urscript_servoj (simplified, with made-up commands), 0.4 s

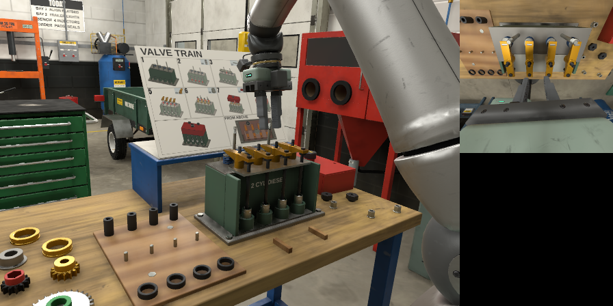R joints -12 29 -38 84 13 83 -33, 526 -137 234, -19 0 -98, 10 -100 -2, 30. Torso joints 458. Base. Camera -55 367 366, 80 -54 -26, -55 -83 4
servoj([-0.2010, 0.5001, -0.6597, 1.4604, 0.2208, 1.4539, -0.5685])
rq_move(185)
set_torso([0.458])
set_base([0.000, 0.000, 0.0000])

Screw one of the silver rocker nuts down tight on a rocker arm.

servoj([0.0410, 0.6401, -0.6155, 1.2375, 0.2769, 1.4745, -0.7860])
